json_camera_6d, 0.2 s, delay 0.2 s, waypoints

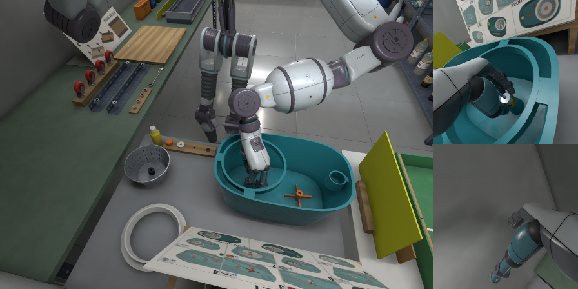R -293 -315 225, 31 93 -20, -92 24 -30, 119, tips 21 -14 152, 30 130 154, 6 130 155. L 114 105 763, 0 64 77, -46 -68 57, 20, tips 11 -37 153, 42 -71 155, 15 -84 154. Camera 749, -2 -63 -78
{"right": {"position": [-0.293, -0.315, 0.225], "rotation": [0.235, -0.282, -0.930, -0.923, 0.236, -0.305], "gripper": 0.119, "thumb": [0.021, -0.014, 0.152], "index": [0.030, 0.130, 0.154], "middle": [0.006, 0.130, 0.155]}, "left": {"position": [0.114, 0.105, 0.763], "rotation": [-0.886, 0.358, -0.294, -0.463, -0.680, 0.568], "gripper": 0.020, "thumb": [0.011, -0.037, 0.153], "index": [0.042, -0.071, 0.155], "middle": [0.015, -0.084, 0.154]}}

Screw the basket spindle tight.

{"right": {"position": [-0.293, -0.316, 0.224], "rotation": [0.239, -0.283, -0.929, -0.921, 0.238, -0.309], "gripper": 0.119, "thumb": [0.021, -0.014, 0.152], "index": [0.030, 0.130, 0.154], "middle": [0.006, 0.130, 0.155]}, "left": {"position": [0.114, 0.105, 0.762], "rotation": [-0.886, 0.358, -0.294, -0.463, -0.680, 0.569], "gripper": 0.025, "thumb": [0.029, -0.035, 0.153], "index": [0.030, -0.084, 0.155], "middle": [0.000, -0.075, 0.154]}}
